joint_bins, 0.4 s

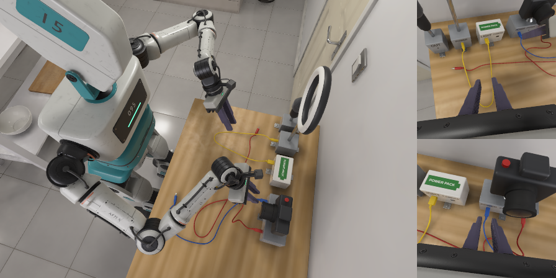R joints 60 20 -54 92 37 -94 48, 607 -96 940, 49 3 -87, 6 -100 0, 24. L joints 86 54 -76 131 71 -80 69, 453 144 1010, 45 -21 -87, -17 -97 15, 28. Torso joints 370. Base. Camera 514 -341 1827, -14 43 -89, 96 27 -2

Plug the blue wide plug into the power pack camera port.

120 163 146 168 193 119 64 53 125 104 132 148 107 134 213 55 127 128 128 128
